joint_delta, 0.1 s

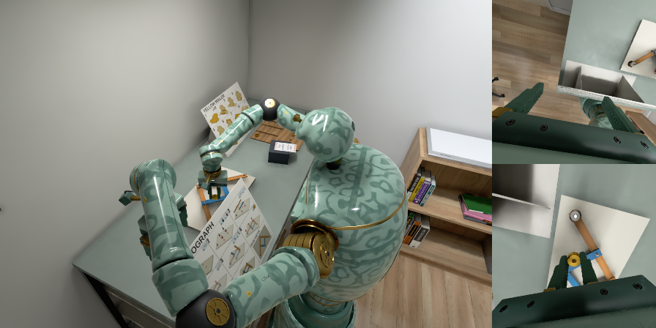R joints 119 7 -120 84 -89 79 -71, 512 -21 128, -1 0 -100, 90 44 -1, 22. L joints 152 64 -117 108 163 -129 89, 417 343 345, 0 0 -100, 0 -100 0, 110. Torso joints 276. Base. Camera 63 645 937, 33 -71 -63, -90 -43 1

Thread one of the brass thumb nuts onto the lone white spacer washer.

R447417502445482475504478 B500500500
